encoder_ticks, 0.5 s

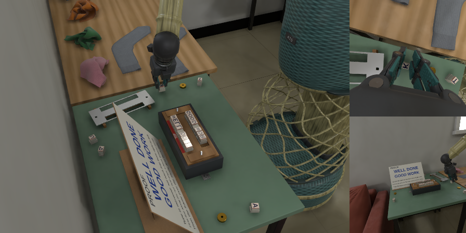R joints 130 8 36 105 119 67 157, 696 -82 49, -1 -42 -91, -100 2 0, 19. Torso joints 487. Camera 973 863 822, -24 -67 -70, -94 35 -2
3527,2135,2454,3237,3397,2808,3834,19,487

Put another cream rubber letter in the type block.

3512,2184,2572,3222,3408,2842,3499,0,487
